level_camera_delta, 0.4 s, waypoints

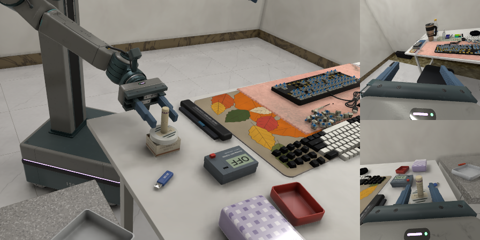R -5 409 664, 56 21 -80, -82 0 -58, 48. L 364 267 1494, 84 29 -45, -53 29 -80, 110. Camera 1241, 4 52 85, 100 -8 0

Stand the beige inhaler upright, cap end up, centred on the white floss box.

R487492519500500500500 L500500500500500500500
